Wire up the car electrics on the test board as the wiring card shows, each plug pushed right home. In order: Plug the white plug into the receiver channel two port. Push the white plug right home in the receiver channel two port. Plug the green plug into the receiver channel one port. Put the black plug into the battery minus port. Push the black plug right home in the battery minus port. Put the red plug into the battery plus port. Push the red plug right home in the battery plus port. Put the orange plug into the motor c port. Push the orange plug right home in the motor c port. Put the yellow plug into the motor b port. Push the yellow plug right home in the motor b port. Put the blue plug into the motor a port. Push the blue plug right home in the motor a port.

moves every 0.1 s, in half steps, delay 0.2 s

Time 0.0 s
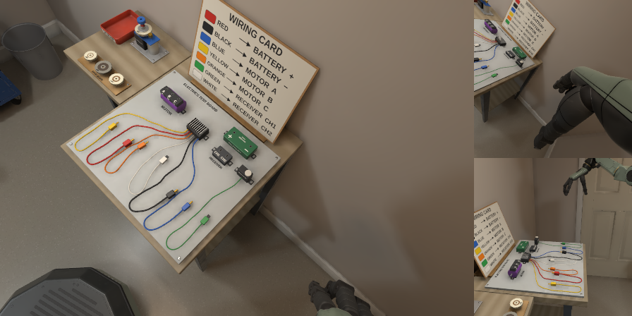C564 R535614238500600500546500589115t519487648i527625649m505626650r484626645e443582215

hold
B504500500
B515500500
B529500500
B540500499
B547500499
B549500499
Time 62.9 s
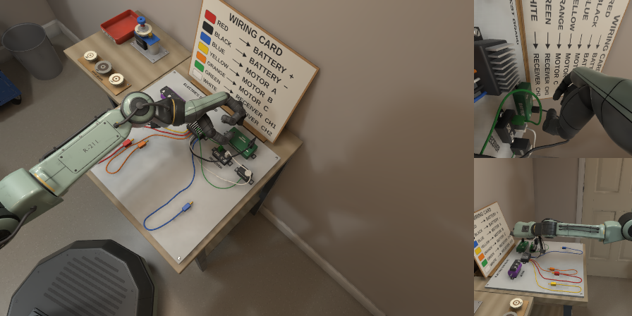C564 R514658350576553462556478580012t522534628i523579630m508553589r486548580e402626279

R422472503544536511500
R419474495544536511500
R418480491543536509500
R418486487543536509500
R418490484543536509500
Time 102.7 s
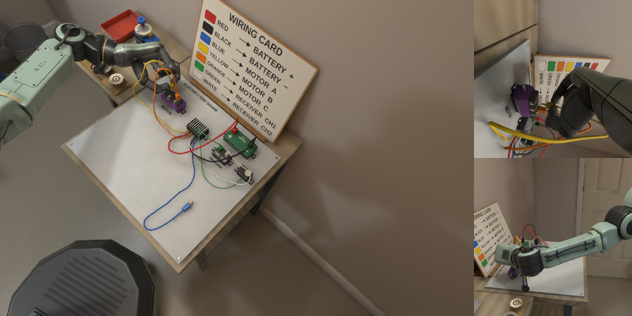C564 R470659383569544443568487572000t522542629i525567632m508554576r486552567e392612311

R500504500
R500510500
R500510500
R500510500
R500510500
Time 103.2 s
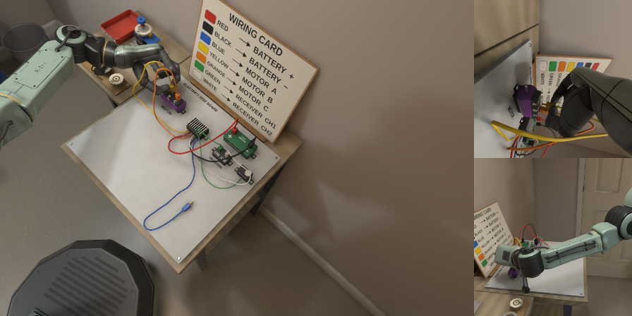C564 R470660383569545443568487572000t522542629i525567632m508554576r486552567e392612311

R500510500
R500512500
R500514500
R500512500
hold
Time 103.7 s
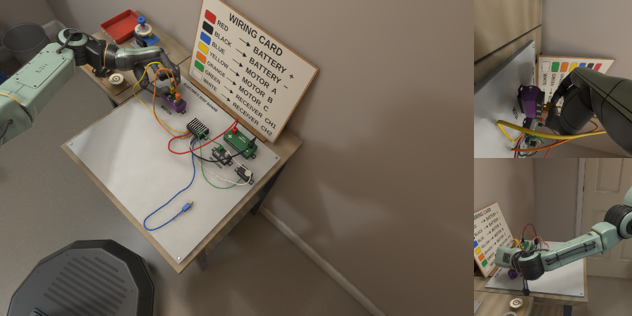C564 R470663383569545443568487572000t521542629i525567632m508554576r486552567e392611312

hold
hold
hold
hold
hold
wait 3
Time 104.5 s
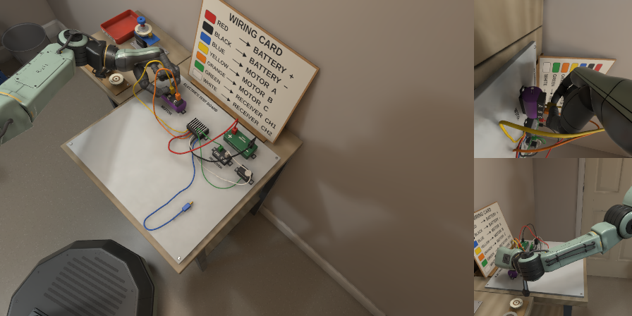C564 R470663383569545443568487572000t520542628i525567632m508554576r486552567e392611313

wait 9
R500502500t504520489i504479487
R500500500t502508497i502491496
Rt500499500i499500500
Ri500501500
R500500500t500499500i500501500
R500498500t500499500i500501500
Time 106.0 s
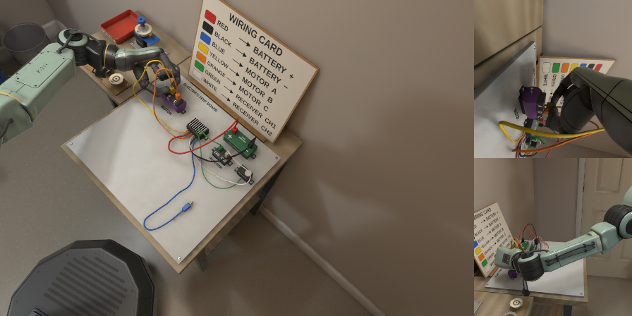C564 R470663384569545443568487572001t520541629i524568632m508554576r486552567e392611313

R501492497506498501500t500497500i499503499
R503484493511498502500t501493501i499508499m500499503r500499503
R504478492513498501500t501494500i499507499m500499507r500497507
R504480492513498501500t502498500i500504499m500500507r500497508
R504488495t501502499i500500499m500500507r500499507
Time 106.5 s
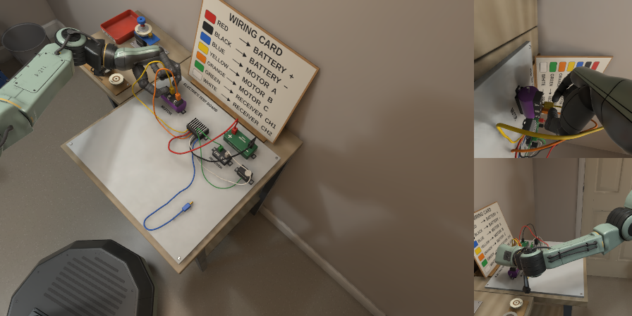C564 R470661383569549447567484572010t521535629i524574632m508554578r486551569e392614309

Rt501503500m500499506r500500505
Rm500499505r500500504
hold
hold
Ri500498500m500500501
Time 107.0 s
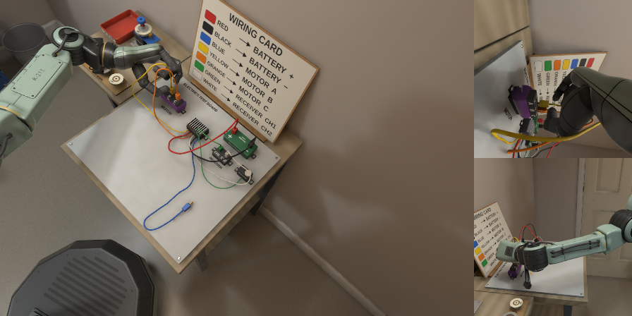C564 R471659382569551449567481572008t522537629i524576631m508552589r486548579e391616305

R499498498t500503500i501495500
hold
Rt500503500i501495500
Rt500502500i500495500
Rt500503500i500495500
R500502500t500504500i500495500
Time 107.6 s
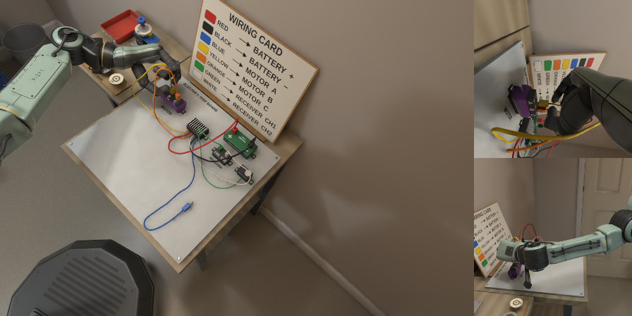C564 R471658382569551449567481572002t522540629i525570631m508552590r486548580e391616305

R500504500t500504500i501495500
R500506500t500504499i501495499
R499508498t500505500i501495499
R499514498i500495499
R499522496t500505499
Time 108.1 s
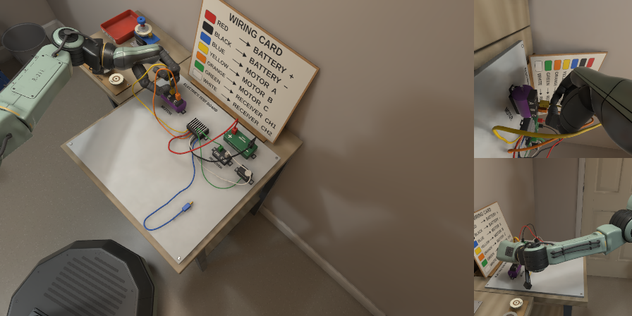C564 R471659382569551449567481572000t522545629i525564631m508552590r486548580e391616305

R499528496t500503499i500498499
R499530496t502510494i502490494m500500498r500500499
R500530493t503518489i504482488m500499496r500500496
R502530492t505523484i506476483
Rm500500496r500500496
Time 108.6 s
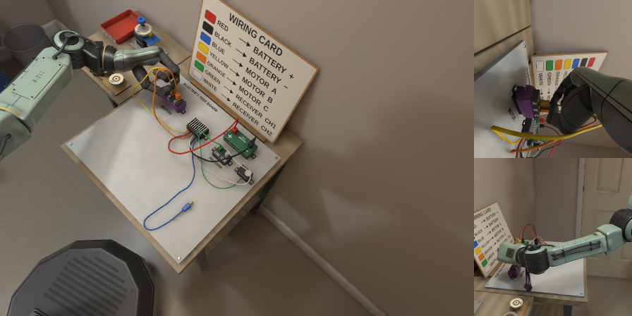C564 R471660382570551450567479572000t522549628i525564631m508552588r486548579e391616306

Rt504520486m500500496r500500497
R497530492i505477485m500500496r500500497
Rm500500496r500501497
Rm500500496r500501497
Rm500500496r500501497
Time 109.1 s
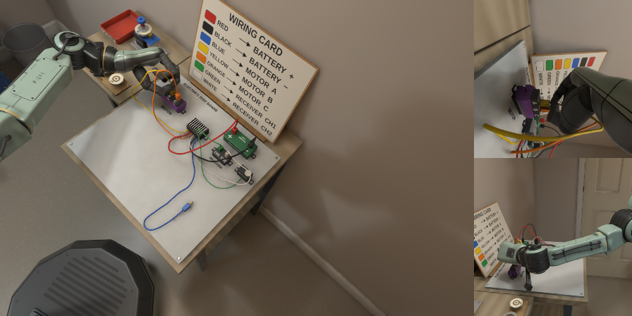C564 R471661382570551450567479572000t522551627i525564630m508552582r486549573e391616305

Rr500501497
R499520496t503516489i504481487m500501500r500500499
R499506498t502503496i502494495m500500506r500499504
R500498500t501488502i499510500m500500507r500499507
Rt500484502i498515501m500500507r500499507
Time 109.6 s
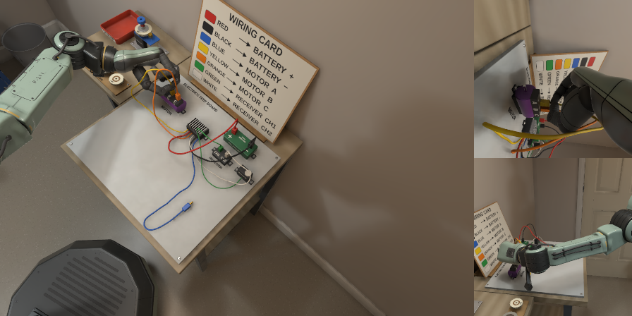C564 R471660382570552450567480572000t522551627i525564630m508552578r486550569e391616305

R498496501t500483503i497516501m500501507r500500507
Rt500487501i498507500r500500504
R493492507t500497500i499501500
R483486521t500502499
R465474537
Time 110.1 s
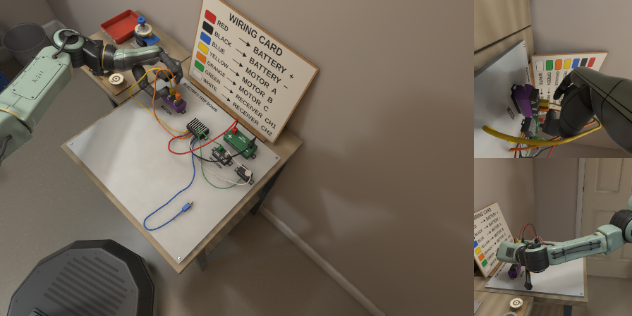C564 R471660382569551449567481572016t522531629i523580630m508553589r486549579e391617305

R445462550t500502500i500499500
R430452539513510501500
R420444511531522503500
R436452474538528505500
R466470436537528504500
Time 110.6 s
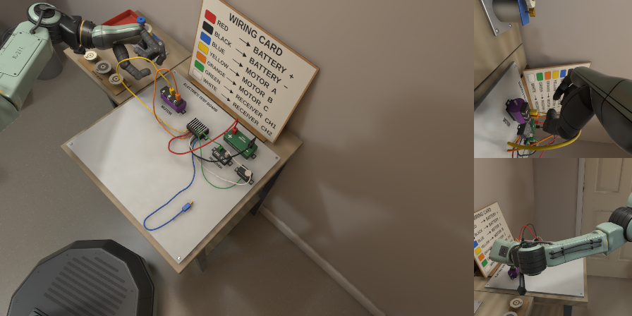C564 R457650391567555450570476567012t522534629i523578630m508553590r486549579e387612312

R487484414534526503500
R504492400538528505500
R515500388541532506500
R523506379542534505500
R529508380542534505500
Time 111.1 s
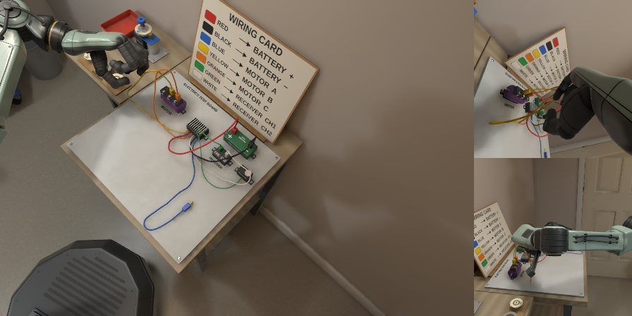C564 R450644372551576460585461535012t522534629i523578630m508553590r486549579e383621299

R534512381542534505500
R537516382544534504500
R540520382544534504500
R542522385542534505500
R543526387542534505500
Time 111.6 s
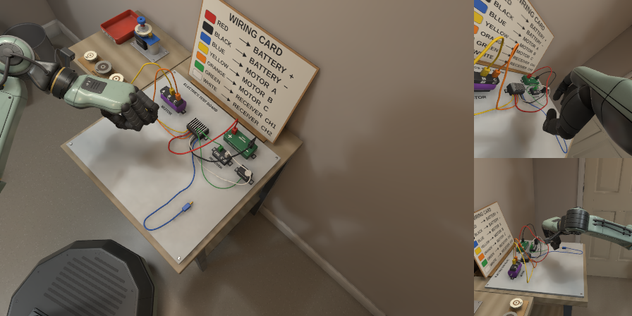C564 R457648340537591482591461489012t522534629i523578630m508553590r486549579e384630273

R545530389544534504500
R544534394541532503500
R542538403538530503500
R542546410538530503500
R541556418541530503500
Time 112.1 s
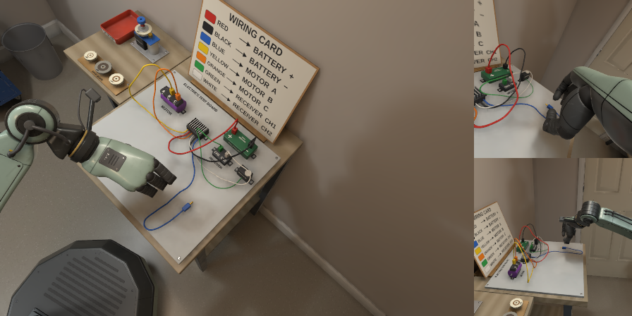C564 R469657312530595511584479449012t522534629i523578630m508553590r486549579e377633252

R534560440533524502500
R523556467520516501500
R513540486510510500500
R505518494
hold
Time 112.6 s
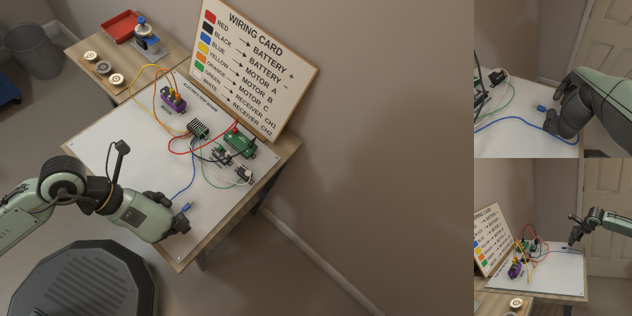C564 R478671297531589532571500429012t522534629i523578630m508553590r486549579e369632245

hold
R501500502
R511508512
R521518520500502500500
R521526520500504500500
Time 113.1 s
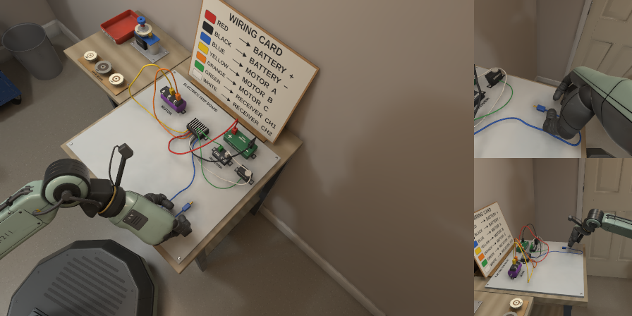C564 R479672297532589532570500429012t522534629i523578630m508553590r486549579e369632245

R515528514
R506526508
R502520503
R500510500
R500502500
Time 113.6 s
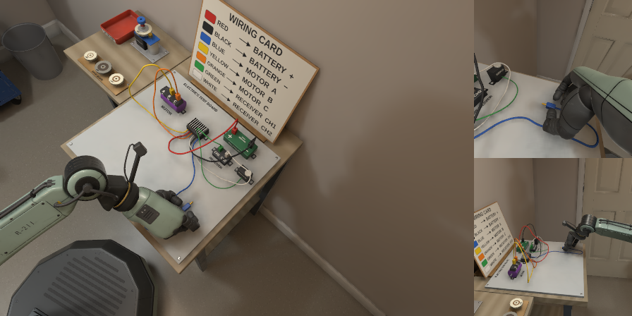C564 R483679301532589531569500427012t522534629i523578630m508553590r486549579e374632249

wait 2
Ri500499500
Rt500504500i500495500
hold
Rt500504500i501495500
Ri501495500
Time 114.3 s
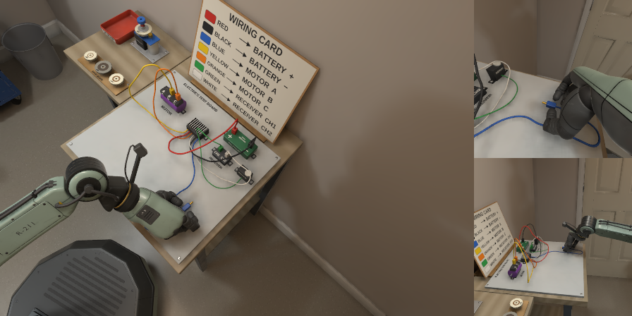C564 R483680301533589531569500427010t522535629i523577630m508553590r486549579e374632249

Ri501495500
Rt500502500i500495500
Rt500503500i500495500
Rt500500499i500499500
Rt501508495i502492495m500500498r500500498
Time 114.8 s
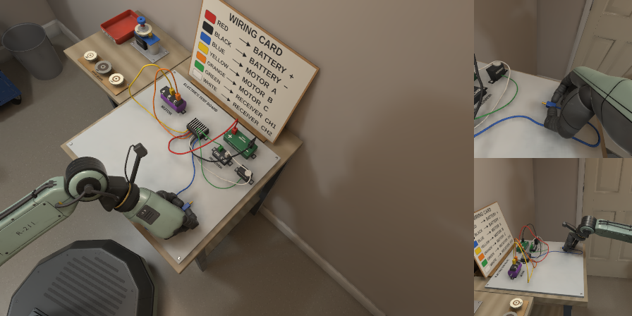C564 R483680301533589531569500427002t522540629i525569631m508553590r486549579e374632249

Rt502517490i503485489m500499496r500500496
Rt503523487i504480486
Rt503522488m500500496r500500497
Rt503523488i502478486m500500496r500500497
Ri504478485m500500496r500500497
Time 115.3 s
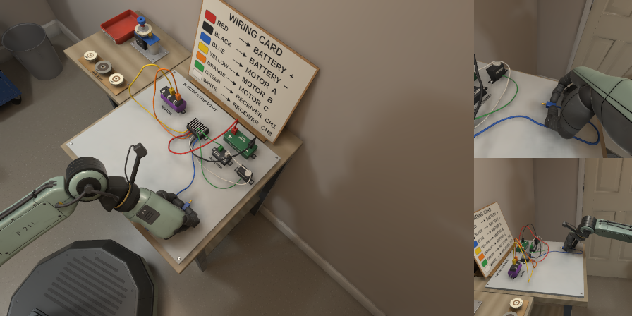C564 R483680301533589531569500427000t522542627i527567630m508552586r486549576e374632249

Rm500500496r500501497
Rt505523487m500500496r500501497
hold
Rm500501497r500501497
hold
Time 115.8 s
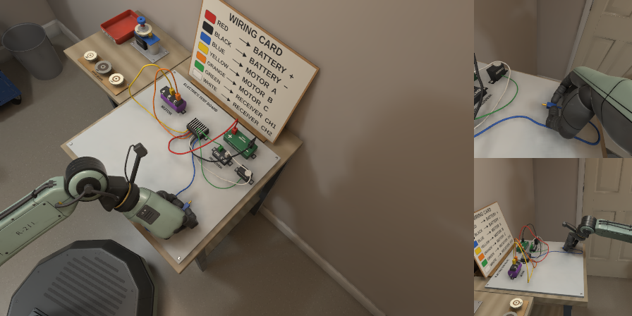C564 R483680301533589532569500427000t520542628i524567631m508552580r486550571e374632249

R500498500
R499484503497500499500m500501499r500501499
R495466511494496499500
R486448529482486498500
R477438548467478498500
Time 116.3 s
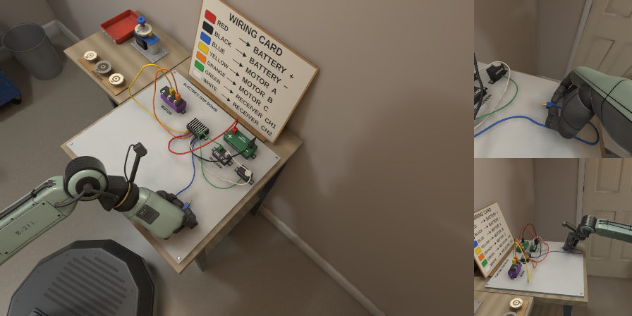C564 R483679301533589531569500427000t521542628i524567631m508554576r486551568e374632249

R469438568457472498500
R464446581454468498500
R459454589454468498500
R459462592453468499500
R458468595454468500500
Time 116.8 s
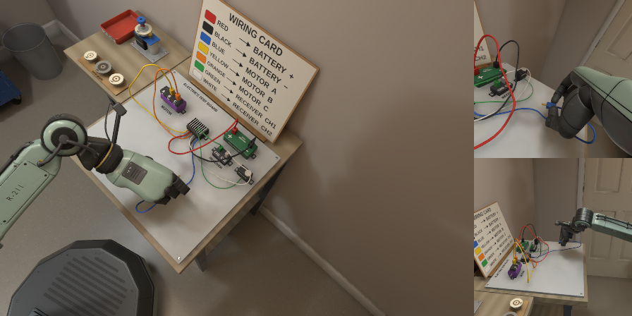C564 R476663315531595509582478447000t521542628i524567631m508554576r486551568e380633255

R458472597456468499500
R461476598454468498500
R461478598454468498500
R464482598456468499500
R464486598456468499500
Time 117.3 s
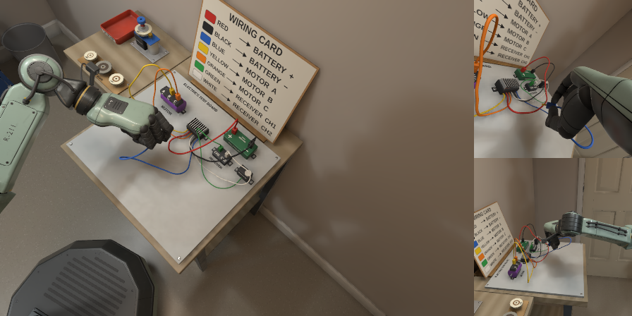C564 R464654339536590476591460488000t521542628i524567631m508554576r486551568e385630273

R467490600456468499500
R472494600456468499500
R477496601457468498500
R484502599457468498500t506523487i506477483
R497510590460470499500t505524486i506476484
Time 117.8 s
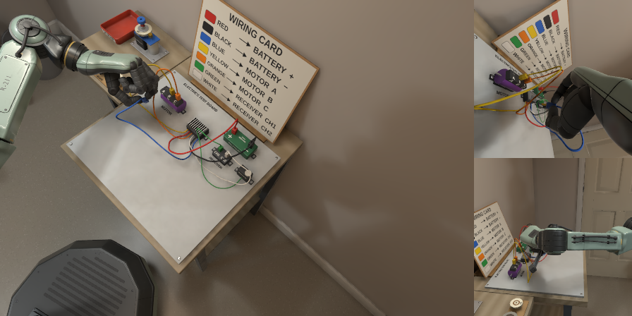C564 R455650366549573452587463533000t521542628i524567631m508554576r486551568e385623295

R512516577466474500500
R527524559468476500500
R546536531473478499500
R554542504480482499500t505526485
R544534489491490501500
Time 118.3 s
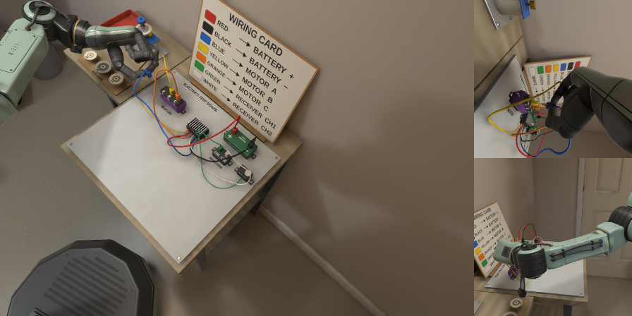C564 R456652388565550442573481565000t521541629i524567632m508554576r486551568e386610315

R526522485
R510510490
Ri506475482
hold
hold
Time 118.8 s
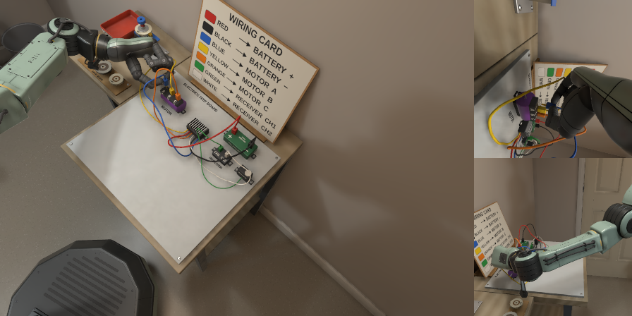C564 R466659388569545443568487573000t521542629i524567632m508554576r486551568e390609315

hold
hold
hold
R500500500
hold
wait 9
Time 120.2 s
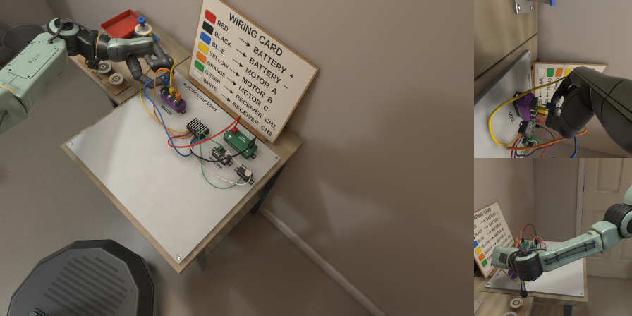C564 R466659388569545444568487573000t521542629i524567632m508554576r486551568e390610315

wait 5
R500504500
R500510500
R500512500
R500512500
R500510500
R500510500
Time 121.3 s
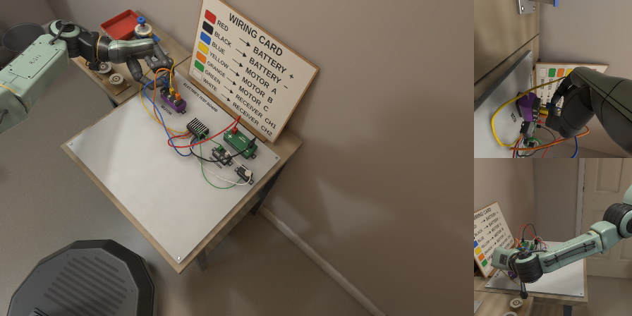C564 R466661388569545443568487573000t521542629i524567632m508554576r486551568e390609316

R499512498
R499512498
R500510500
hold
hold
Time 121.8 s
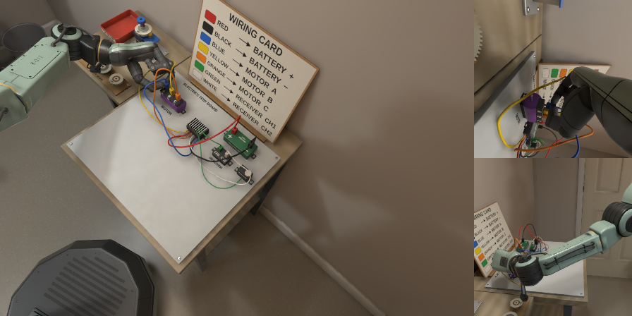C564 R466663388569545444568487573000t521542629i524567632m508554576r486551568e391608317

hold
R502502499
R500500500t504519490i504483488m500499503r500499502
Rt503506496i501497495m500500507r500497507
Rt502496500i499507498m500499511r500499508
Rt502495500i499509499m500499509r500499507
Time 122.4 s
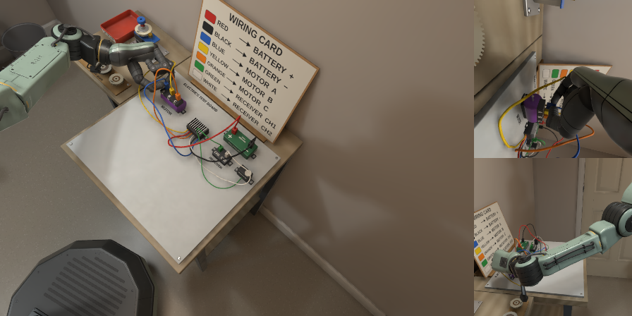C564 R465663388569545444568487573000t520542629i524567632m508553578r486551569e391608317

R501496502t502494501i499509500r500499506
R503490498506500501500t501497500i500504500m499500503
R503484493511500502500t500499500i500501500
R503482491513498501500
R504480492512498499500i500499500
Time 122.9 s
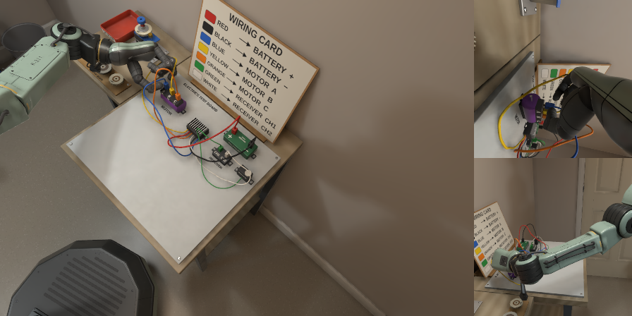C564 R466662388569547445568486572009t523536628i524577630m508552589r486548580e390609316

R504488495507498500500
Rt500501500
R500500500
hold
Ri500499500
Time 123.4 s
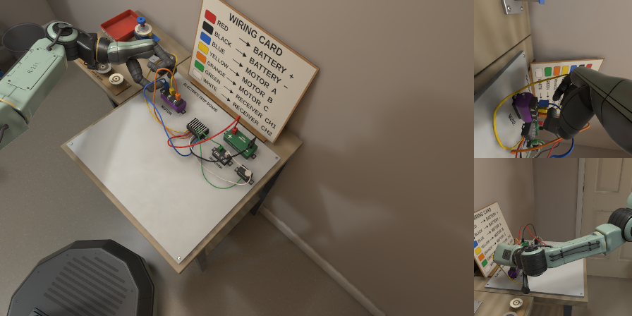C564 R467659386569551450567481572009t523537628i524576630m507552590r486548580e390614309

Rt499503500i500496500
R498500501
Rt500503500i500496500
Ri500496500
Rt500502500i500495500
Rt500503500i500495500
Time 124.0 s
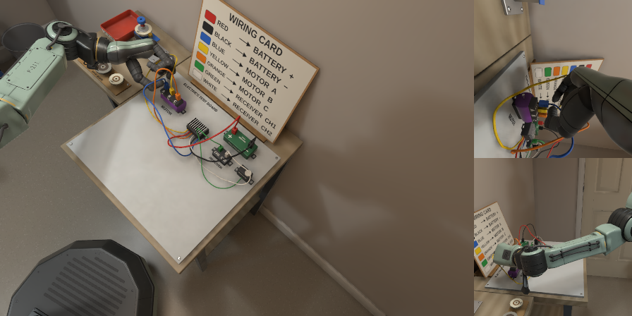C564 R466659387569551449567481572003t522540629i524572630m507552590r486548580e390614309

Rt500503500i501495500
Rt500504500i500495500
Rt500504500i501495500
Rt500504500i501495500
Rt500504500i501495499
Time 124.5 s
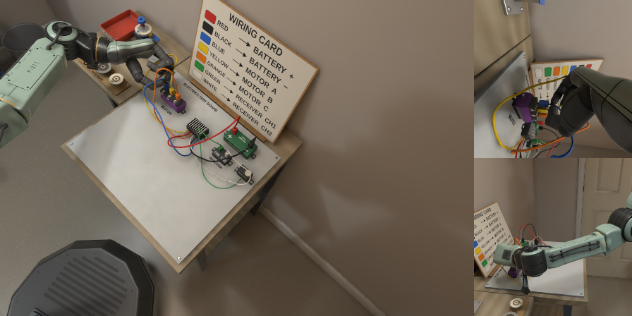C564 R466659387569551449567481572000t522544629i525565631m507552590r486548580e390614309

Rt500505499i500495498
Rt500501499i500498499
Rt501510494i502490493m500500498r500501498
Rt503519488i504482487m501500496r500500496
Rt504524484i505478483
Rm500500496r500500496
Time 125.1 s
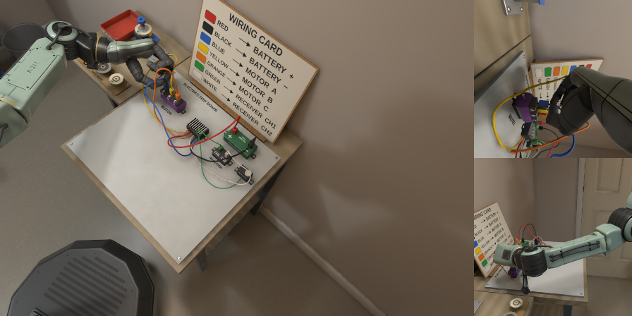C564 R466659386569551449567481572000t522548628i525561630m508552588r486549579e390614309

Rm500500496r500500497
Rm500500496r500500497
R500500500m500500496r500501497
Rm500500496r500501497
R499502498m500500496r500501497
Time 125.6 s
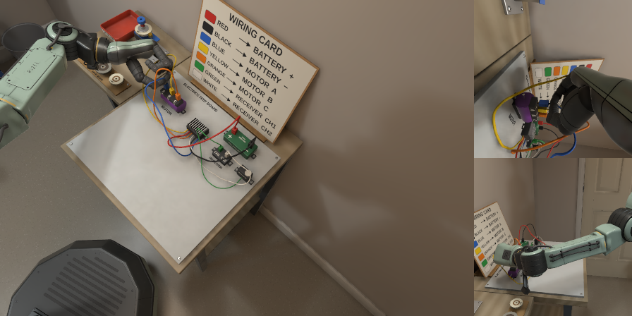C564 R466659386569551449567481572000t522549628i526561629m508553582r486548573e390614309

R499506498r500501497
R499508498m500501498
R499512498r500501498
R499520498m500501499r500502499
R501526497
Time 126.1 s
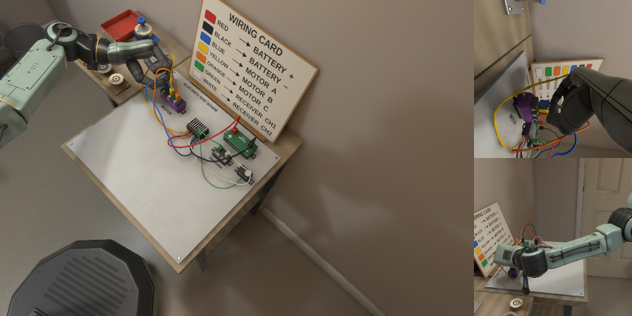C564 R466659386570551450567480572000t522549628i526561629m508553577r486550568e390614309

R499528496
R498530494
R499532491t504522486i505479486
hold
hold
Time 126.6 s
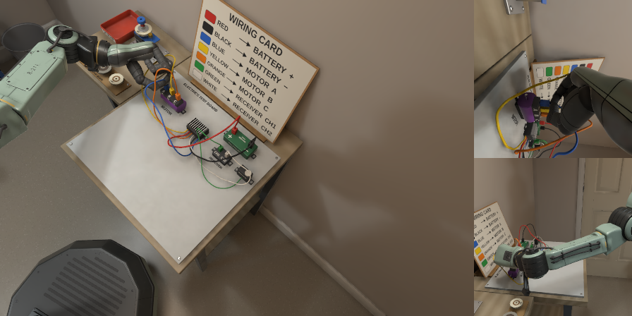C564 R466660386570552450567479572000t522549627i526561629m508554576r486552568e390613310

R499514496t504519488i504481488m500500501r500499501
R499502498t502506495i502495495m500498504r500498505
R500498500t501491501i499511500m500497508r500499507
Rt500485501i498516502m500498510r500498509
R499498498t500484502i496517503m500500508r500498507
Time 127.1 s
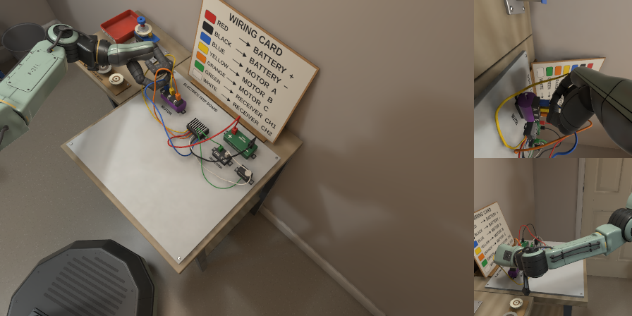C564 R466660386569552450567480572000t523549627i527562628m508552579r486550571e390614309

R498494501i498509501m500502505
R487490509t500498500i499502500
R470484521i500498500r500500501
R447470529503502501500
R430460532507506500500t500501500
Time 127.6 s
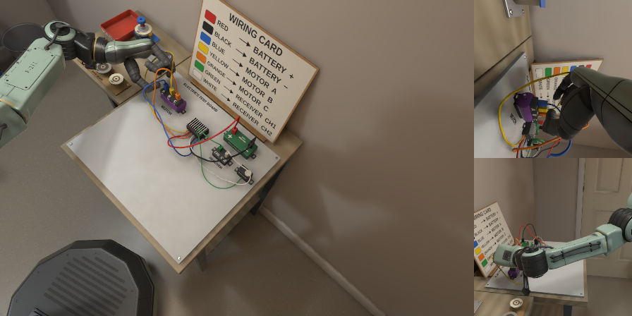C564 R464659387569551449567481572013t523533629i523579631m508553589r486548579e389614309

R419454524521516502500
R415452510538526505500
R417456485543532506500
R424462458543532506500
R446468440538528505500
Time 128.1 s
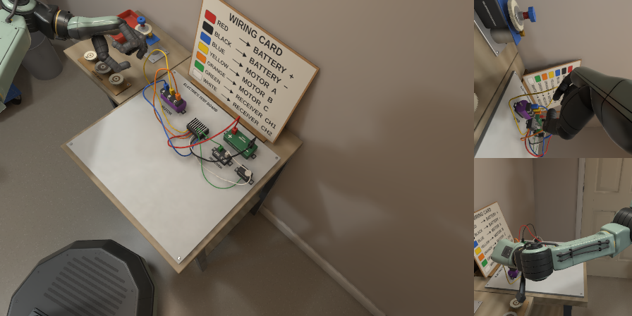C564 R443648392561564453577469556012t522534629i523578631m508553589r486548580e382611314

R467478435528522505500
R485490457514514503500
hold
hold
hold
